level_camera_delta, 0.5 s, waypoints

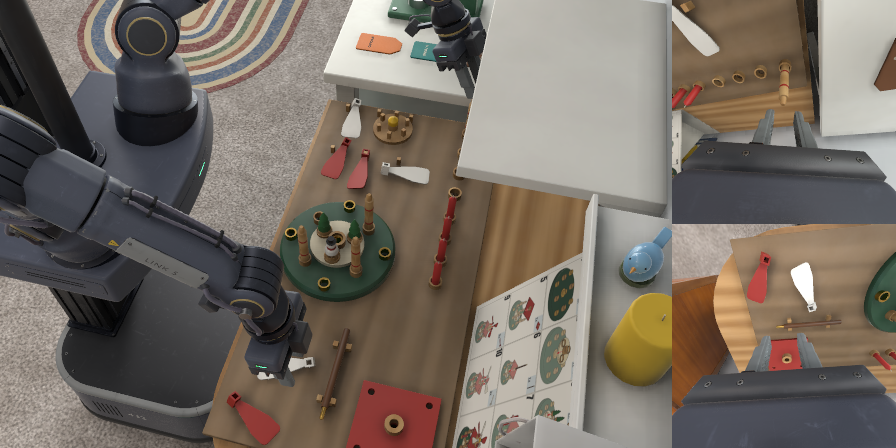R -91 949 438, 13 99 -3, 26 0 97, 37. L 248 958 1026, 39 88 -27, 57 -1 82, 28. Base. Camera 1106, -2 81 59, 100 3 0

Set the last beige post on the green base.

R500500500 L500555497 B500500500
